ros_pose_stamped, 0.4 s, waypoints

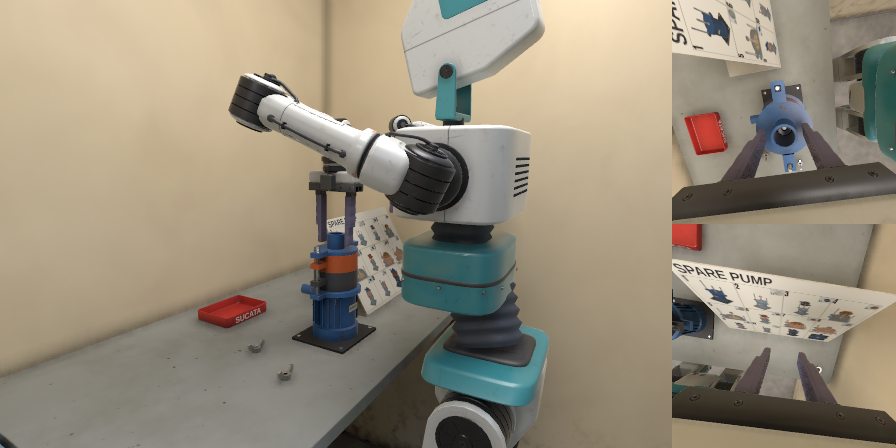R 352 -385 289, 0 0 -100, 0 -100 0, 50. L 352 -5 252, 0 0 -100, -100 2 0, 66. Base. Camera -190 880 457, 51 -84 -16, -85 -52 1
right_pose: {position: {x: 0.3519, y: -0.3852, z: 0.2894}, orientation: {x: 1.000, y: 0.000, z: 0.001, w: 0.000}}
right_gripper: {position: 0.0499}
left_pose: {position: {x: 0.3518, y: -0.0053, z: 0.2521}, orientation: {x: -0.699, y: 0.715, z: 0.000, w: 0.000}}
left_gripper: {position: 0.0664}
base: {forward: 0.0000, left: 0.0000, turn_left: 0.000}

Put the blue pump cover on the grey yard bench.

right_pose: {position: {x: 0.3519, y: -0.3852, z: 0.2894}, orientation: {x: 1.000, y: 0.000, z: 0.001, w: 0.001}}
left_pose: {position: {x: 0.3526, y: -0.0053, z: 0.2479}, orientation: {x: -0.699, y: 0.715, z: 0.000, w: 0.000}}
left_gripper: {position: 0.0226}
base: {forward: -0.0001, left: 0.0000, turn_left: 0.000}
